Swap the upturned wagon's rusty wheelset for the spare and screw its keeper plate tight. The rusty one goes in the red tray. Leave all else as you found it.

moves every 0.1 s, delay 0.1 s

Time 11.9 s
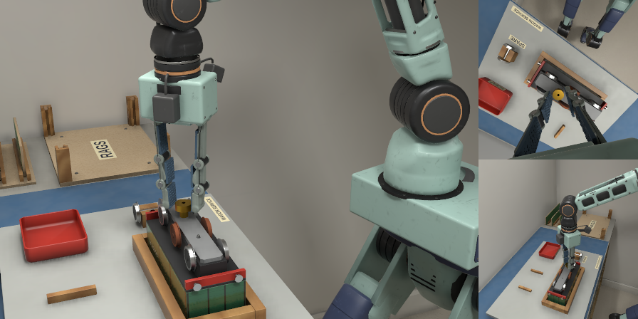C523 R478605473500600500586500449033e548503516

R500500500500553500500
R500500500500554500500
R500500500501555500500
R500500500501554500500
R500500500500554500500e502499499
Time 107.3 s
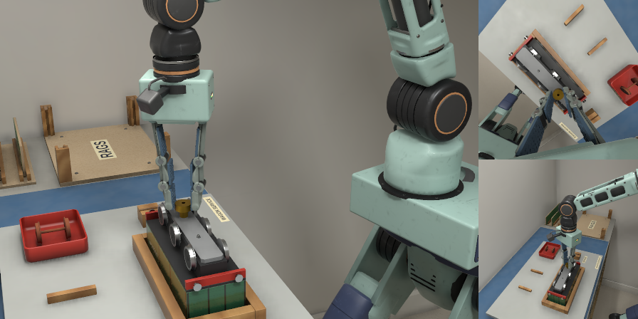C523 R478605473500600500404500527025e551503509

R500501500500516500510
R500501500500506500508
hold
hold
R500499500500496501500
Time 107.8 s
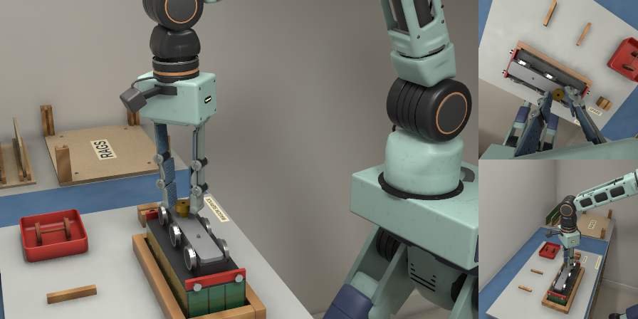C523 R478605473500600500409500541033e551503509

R500499500500477500500
R500500500500457500500e496500507
R500501500500448500500
R500500501499447500500
R500499500499445500500
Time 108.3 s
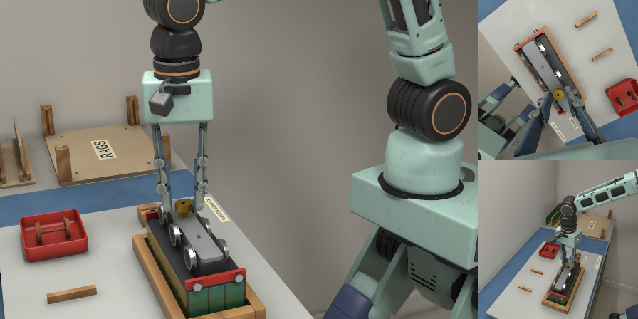C523 R478605473500600500405500469033e550503512

R500500500500446500500
R500500500500446500500
R500500500500447499500
R500500501500446499500
R500500500500446500500
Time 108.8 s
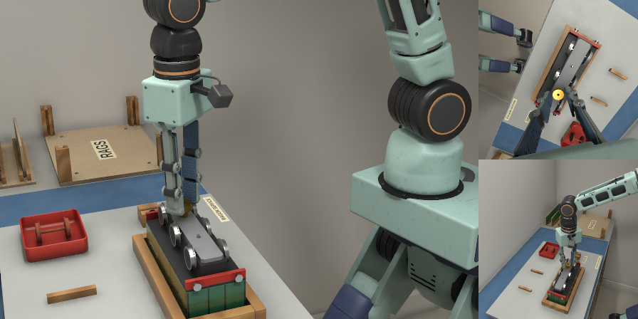C523 R478605473500600500476500403033e549503514

R500500500499446500500
R500500500499445500500
R500500500500446499500
R500500500500446500500
R500500500500446500500
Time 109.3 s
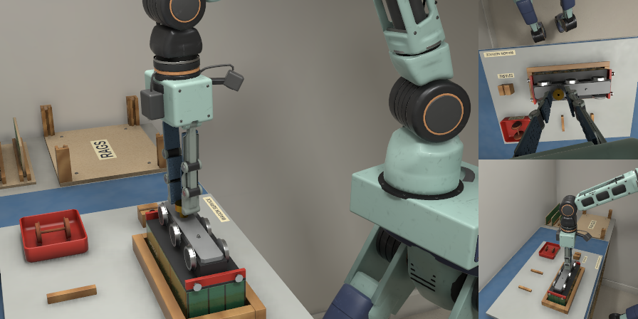C523 R478605473500600500569500428033e548503516

R500500500500445500500
R499500499500446499500e494502508
R500501500499446499500
R500500501499446500500
R500500500499446500500
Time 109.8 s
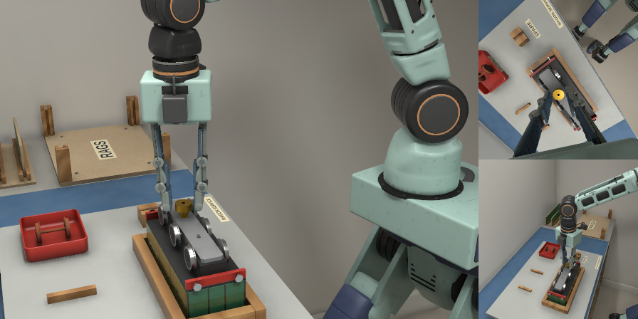C523 R478605473500600500598500521033e546504520

R500500500500446500500
R500500500500445500500
R501500500500446500500
R500500500500445500500
R500500500500446499500
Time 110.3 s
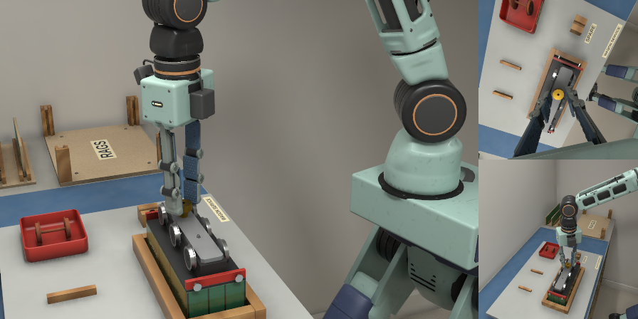C523 R478605473500600500534500594033e544504523

R500500500500449499500e493503511
R500500500499469500500
R499500501499488500500
R500500500
R500500499500500500484
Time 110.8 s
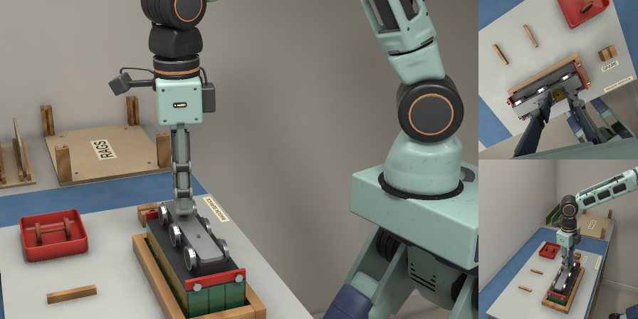C523 R478605473500600500485500599033e542505526

hold
R500500500
hold
hold
hold
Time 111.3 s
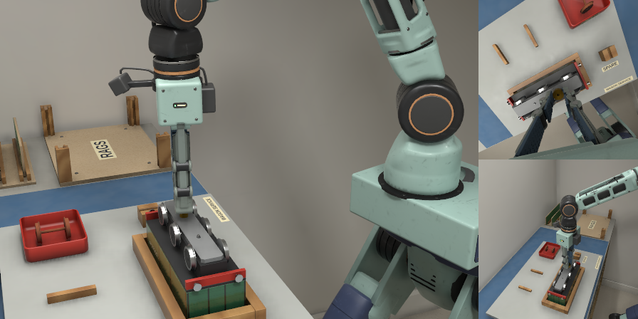C523 R478605473500600500485500599025e542505526

R500500500500501500490
hold
hold
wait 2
R500500500500523500500
R500500500500546500500
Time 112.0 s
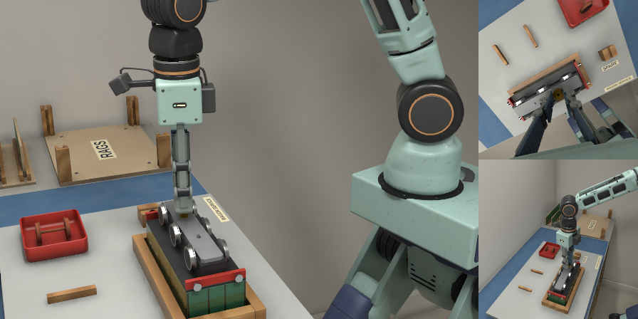C523 R478605473500600500499500600025e542505525

R500500500501554500500
R500501500501555500500
R500501500501556500500
R500501500501556500500
R500501500501555500500
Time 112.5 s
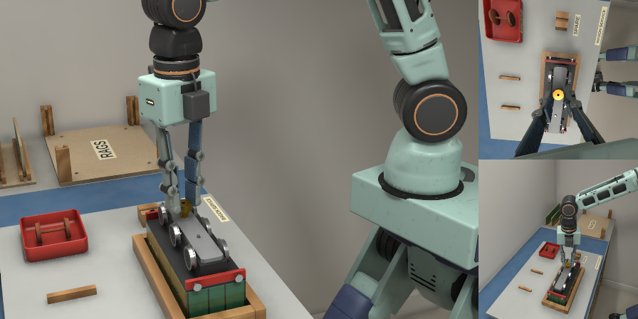C523 R478605473500600499585500552025e545504521

R500501500501555500500
R500501500501555500500
R500501500501555500500
R500501500501555500500
R500501500501555500500
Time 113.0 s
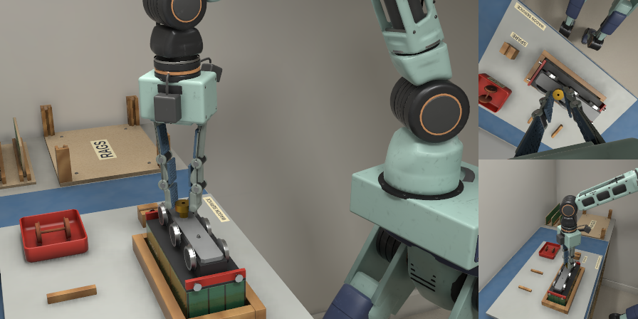C523 R478605473500600500589500454025e547503517

R500501500500556500500
R500501500500556500500
R500501500501556500500
R500501500501555500500
R500501500501555500500
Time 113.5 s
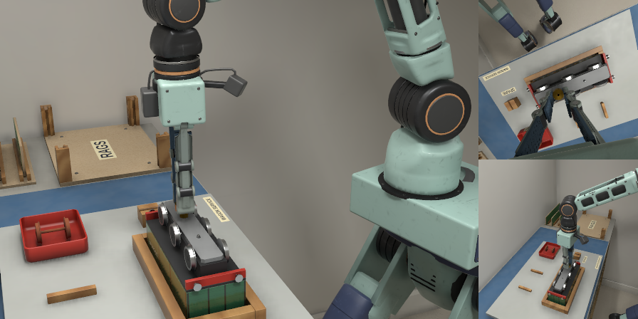C523 R478605473500600500505500400025e549503514

R500501500501556500500e501500498
R500501500501555500500
R500501500501554500500
R500501500501547500500
R500501500501540500500
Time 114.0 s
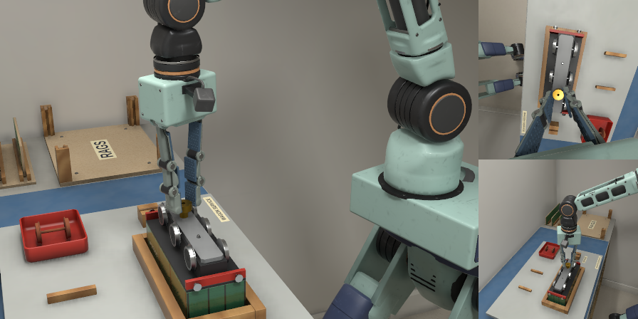C523 R478605473500600499420500441025e550503512

R500501500501532500500
R500501500501524500500
R500501500500514500500
hold
hold
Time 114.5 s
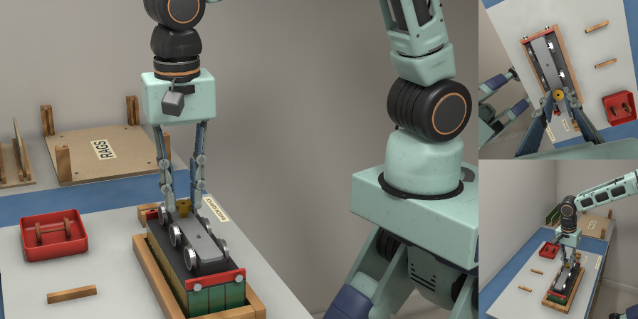C523 R478605473500600500404500473025e550503511

R500501500500501500513
hold
hold
hold
R500499500
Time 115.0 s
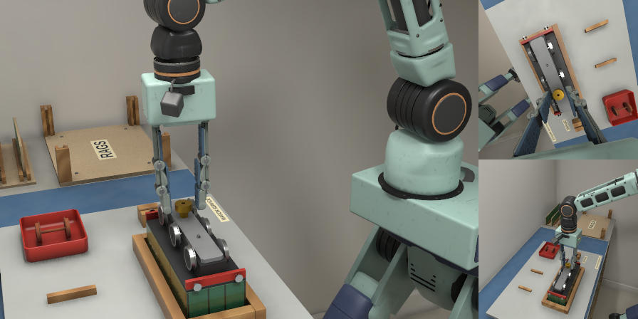C523 R478605473500600500404500473038e550503511

R500494500
R500487500
R499476500
R499466500
R500462500
